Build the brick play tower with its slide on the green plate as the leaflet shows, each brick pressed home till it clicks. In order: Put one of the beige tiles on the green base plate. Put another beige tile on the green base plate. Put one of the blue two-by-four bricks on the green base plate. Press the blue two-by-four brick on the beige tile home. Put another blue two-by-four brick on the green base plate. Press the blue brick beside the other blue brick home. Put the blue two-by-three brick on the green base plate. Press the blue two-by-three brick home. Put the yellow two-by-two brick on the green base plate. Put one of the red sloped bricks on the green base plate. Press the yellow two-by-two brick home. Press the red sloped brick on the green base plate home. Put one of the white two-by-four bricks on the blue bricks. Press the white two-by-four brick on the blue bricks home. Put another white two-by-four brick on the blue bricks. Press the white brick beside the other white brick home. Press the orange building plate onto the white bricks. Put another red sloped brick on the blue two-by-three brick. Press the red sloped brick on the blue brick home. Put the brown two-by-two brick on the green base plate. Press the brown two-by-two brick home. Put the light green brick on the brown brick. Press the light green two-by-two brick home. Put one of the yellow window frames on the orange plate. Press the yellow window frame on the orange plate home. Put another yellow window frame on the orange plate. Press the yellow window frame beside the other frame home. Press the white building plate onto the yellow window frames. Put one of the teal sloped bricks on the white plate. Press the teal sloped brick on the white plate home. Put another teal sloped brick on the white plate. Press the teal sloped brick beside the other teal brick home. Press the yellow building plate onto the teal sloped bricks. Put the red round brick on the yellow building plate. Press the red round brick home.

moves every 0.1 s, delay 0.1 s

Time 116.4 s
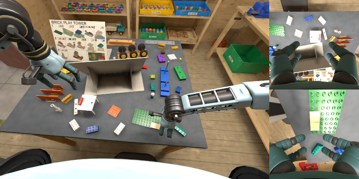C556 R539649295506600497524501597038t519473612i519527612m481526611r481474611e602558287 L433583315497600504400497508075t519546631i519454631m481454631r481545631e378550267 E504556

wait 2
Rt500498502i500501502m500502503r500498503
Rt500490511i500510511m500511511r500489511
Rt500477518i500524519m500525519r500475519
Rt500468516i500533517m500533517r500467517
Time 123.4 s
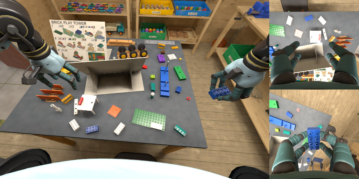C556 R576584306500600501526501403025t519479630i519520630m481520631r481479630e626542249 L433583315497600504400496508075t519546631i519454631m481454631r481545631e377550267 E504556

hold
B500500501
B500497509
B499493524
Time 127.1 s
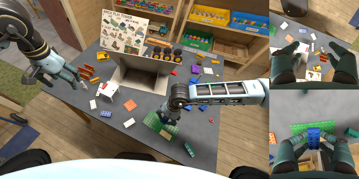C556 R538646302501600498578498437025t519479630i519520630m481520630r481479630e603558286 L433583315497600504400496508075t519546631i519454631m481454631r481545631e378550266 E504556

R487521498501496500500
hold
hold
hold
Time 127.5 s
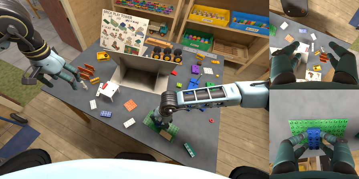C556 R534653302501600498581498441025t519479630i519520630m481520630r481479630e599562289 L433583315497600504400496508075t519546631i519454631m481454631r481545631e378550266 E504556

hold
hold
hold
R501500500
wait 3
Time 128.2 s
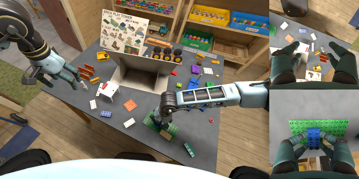C556 R534653302501600499581498441025t519479630i519520630m481520630r481479630e599562289 L433583315497600504400497508075t519546631i519454631m481454631r481545631e378550266 E504556

R501502498500501501500
R501505498
R501509497
R501512498
R501512498
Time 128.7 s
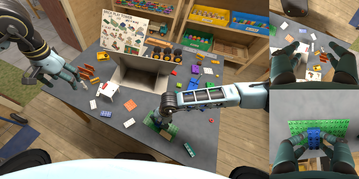C556 R534655301500600498580499441025t519479630i519520630m481520630r481479630e599563288 L433583315497600504400497508075t519546631i519454631m481454631r481545631e378550266 E504556

R501509499
R501505499
R500502499
hold
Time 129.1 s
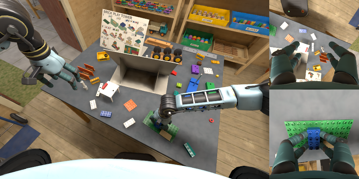C556 R534658301500600498580499441025t519479630i519520630m481520630r481479630e598565288 L433583315497600504400497508075t519546631i519454631m481454631r481545631e378550266 E504556

hold
hold
R500500500500499500500
R500501500
R500503499
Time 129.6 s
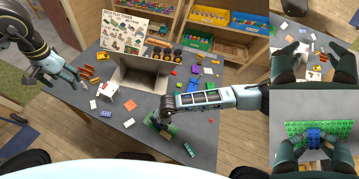C556 R534659301500600498581499441025t519479630i519520630m481520630r481479630e598565289 L433583315497600504400497508075t519546631i519454631m481454631r481545631e378550266 E504556

R500503499
R500503499
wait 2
Rt500517494i500470484m500469483r500531484
Rt500506498i500489496m500488496r500511496
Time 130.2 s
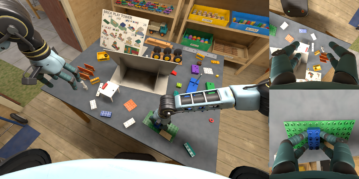C556 R534659302500600498581499441025t519478630i519520630m481521630r481479630e598565289 L433583315497600504400497508075t519546631i519454631m481454631r481545631e378550267 E504556

Rt500499500i500501500m500501500r500499500
Rt500497500i500503500m500503500r500497500
Rt500496500i500504500m500504500r500496500
hold
Rt500499500i500503500m500503500r500497500
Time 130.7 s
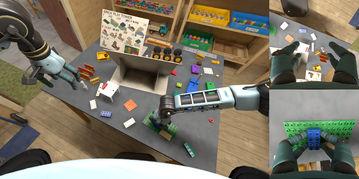C556 R534660301500600498581499441034t519474630i519524630m481525631r481475631e598565289 L433583315497600504400497508075t519546631i519454631m481454631r481545631e378550266 E504556

Rt500499500i500503500m500503500
R501499499t500499501r500498500
R501494499t500498501
R501488499i500502500
R501484499i500501501
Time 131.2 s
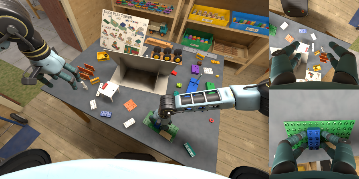C556 R534658301500600498581499441038t519472631i519527630m481527631r481473631e598565289 L433583315497600504400497508075t519546631i519454631m481454631r481545631e378550266 E504556

R501483499
R500486499
R500490499t500504500i500495500m500496500r500504500
hold
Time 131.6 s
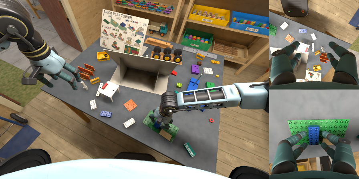C556 R534653301500600499581499441038t519473631i519527631m481527631r481473631e600562288 L433583315497600504400497508075t519546631i519454631m481454631r481545631e378550266 E504556

Rt500504501i500495500
Rt500504501i500495500m500496501r500504501
Rt500505500i500495500m500496500r500504500
Rt500506500i500495500m500496501r500504501
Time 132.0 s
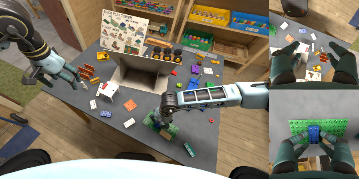C556 R534653301500600498581499441026t519479632i519521631m481522631r481478631e600562288 L433583315497600504400497508075t519546631i519454631m481454631r481545631e378550266 E504556

Rt500506500i500495500m500495500r500505500
Rt500506500i500495500m500495500r500505500
Rt500506500i500495500m500494500r500506500
Rt500506500i500495500m500495500r500505500
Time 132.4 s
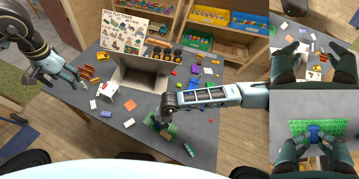C556 R534653301500600498581499441013t519486631i519515631m481517631r481483631e600562288 L433583315497600504400497508075t519546631i519454631m481454631r481545631e378550266 E504556

Rt500506500i500495500m500495500r500505500
Rt500506500i500495500m500495500r500505500
Rt500506500i500495500m500495500r500505500
Ri500495500m500495500r500505500
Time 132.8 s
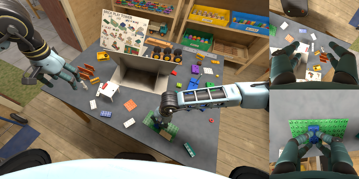C556 R534653301500600498581499441001t519493632i519510631m481511631r481489631e600562288 L433583315497600504400497508075t519546631i519454631m481454631r481545631e378550266 E504556

Ri500495500m500495500r500505500
R500503499i500495500m500495500r500505500
R500507499t500505498i500493497m500494498r500506498
R501509499
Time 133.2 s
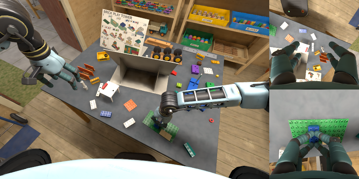C556 R534654301500600498581499441000t519494632i519507632m481507632r481493632e599563288 L433583315497600504400497508075t519546631i519454631m481454631r481545631e378550266 E504556

R501509499t500504498i500495497m500496498r500504498
R501510499t500508496i500488494m500490495r500510495
R502512499t500518489i500473483m500475484r500525484e496504502
R502514499t500526483i500462471m500464472r500535472e496504502
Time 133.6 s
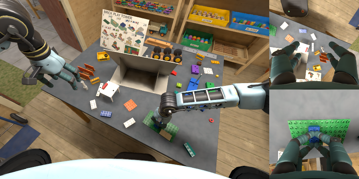C556 R534656302500600499581499441000t519496630i519507631m481506630r481495630e599564289 L433583315497600504400497508075t519546631i519454631m481454631r481545631e378550267 E504556

R502514500t500526482i500462470m500464471r500535472
R502515500i500463471m500465472
R502516500i500463472
R502516500501500500500
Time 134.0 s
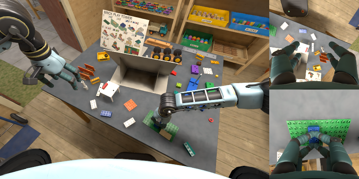C556 R534656303501600499581499441000t519497630i519506630m481505630r481495630e599564291 L433584315497600504400497508075t519546631i519454631m481454631r481545631e378551268 E504556

R502516500502500499500
R502516500501500500500
R502516501499500501500t500525483
R503516501497500502500m500465473
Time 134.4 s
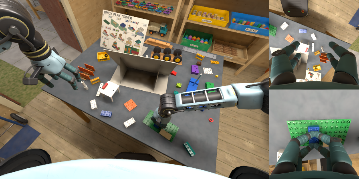C556 R534656303501600500581499441000t519497630i519506630m481505629r481496629e599564290 L433584315497600504400497508075t519546631i519454631m481454631r481545631e378551268 E504556

R503515501497500503500
R502510501498499502500
R501504500500499500500
R500498500i500464473
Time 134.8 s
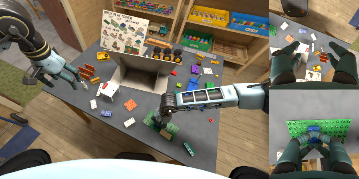C556 R534656302500600499581499441000t519496630i519505629m481505629r481496629e599564290 L433584315497600504400497508075t519546631i519454631m481454631r481545631e378550268 E504556

R500491500i500464473r500534473
R501484499t500514490i500476484m500477484r500522484
R501478498t500491499i500502497m500503498r500496498
R500479497t500478501i500522501m500523501r500476502
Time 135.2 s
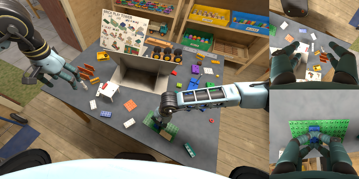C556 R534652301500600499581499441000t519495629i519506629m481506629r481494629e600561288 L433583315497600504400497508075t519546631i519454631m481454631r481545631e378550266 E504556

R500483498t500475502i500525502m500526502r500474502
R500489499
Rt500490500
Ri500505500
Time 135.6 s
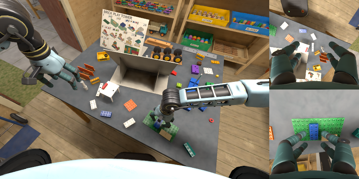C556 R534647301500600499581499441042t519470631i519529631m481530631r481470631e601559288 L433583315497600504400497508075t519546631i519454631m481454631r481545631e378550266 E504556

hold
R501500499
hold
R505494500t500502500i500496500m500496500r500504500 L503507499
R513482501500499500500t500506499i500490498m500491498r500509498 L507519500
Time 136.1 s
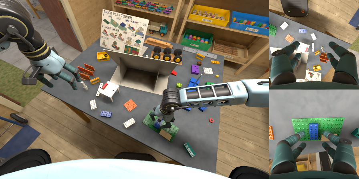C556 R534647301500600499581499441045t519469631i519530631m481531631r481469631e601559288 L433584315497600504400497508075t519546631i519454631m481454631r481545631e378550266 E504556

R522468502500497500500t500502500i500497500m500496500r500503500 L512534501
R531456502500494500500t500499500i500502500m500502500r500498500e529472475 L517546502501501499500
R538446503500492500500e531469467 L521555502502502499500
R542439503500491500500 L523562502
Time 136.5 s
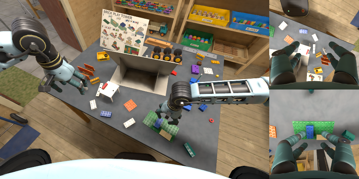C556 R543634303500600499584500446041t519471631i519528631m481528631r481472631e610551280 L438598316497600504400497509075t519546631i519454631m481454631r481545631e378554268 E504556

R544435503500490500500 L524567502503502498500
R545434503499489499500 L525569502503502498500
R546433503499488499500i500501500 L525570503503502498500
R546433503499489499500 L525570503502502498500
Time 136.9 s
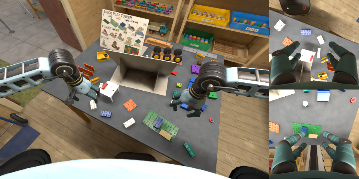C556 R558611304500600499590500456043t519470631i519529631m481530631r481470631e621544264 L446621317499600506401498511075t519546631i519454631m481454631r481545631e382562273 E504556

R544435503499489500500 L523567503502502498500
R540441502499490500500 L521562502502502498500e517525513
R535449502499492499500 L518553501503502499500
R528458501500495499500 L515543501
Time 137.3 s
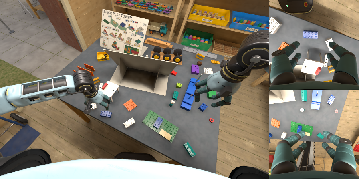C556 R571591306500600499594500467044t519470631i519530631m481530631r481470631e625542252 L453642319500600507401499513075t519546631i519454631m481454631r481545631e387571278 E504556

R520470501500497499500 L511531501
R511482500 L506517500
hold
L500501499500500499500
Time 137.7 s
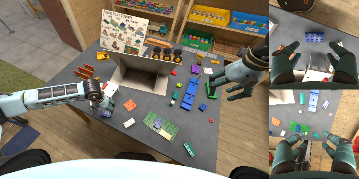C556 R577584306500600499595500470044t519470631i519530631m481530631r481470631e625542249 L456650319500600509401499513075t519546631i519454631m481454631r481545631e390575279 E504556

hold
hold
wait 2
R499500499 L499500500
L498500500
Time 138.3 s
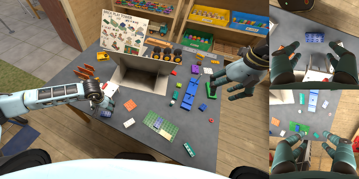C556 R577584306500600499595499469044t519470631i519530631m481530631r481470631e625542249 L456650319501600508401500513075t519546631i519454631m481454631r481545631e390575279 E504556

hold
hold
hold
L500506499
L500512499
